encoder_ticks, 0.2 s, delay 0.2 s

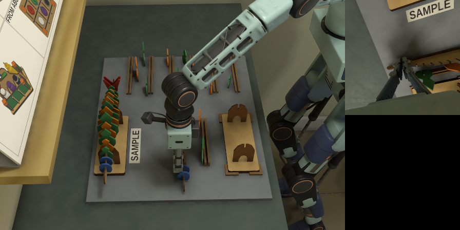R joints -41 65 -18 60 19 57 28, 584 343 60, 1 0 -100, -8 -100 0, 3. Torso joints 402. Base. Camera 672 1150 1097, -6 -69 -72, -99 10 -1
1586,2789,1845,2727,2260,2698,2362,3,402,0,0,2048

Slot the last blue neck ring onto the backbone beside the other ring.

1586,2785,1844,2727,2259,2702,2362,18,403,0,0,2048
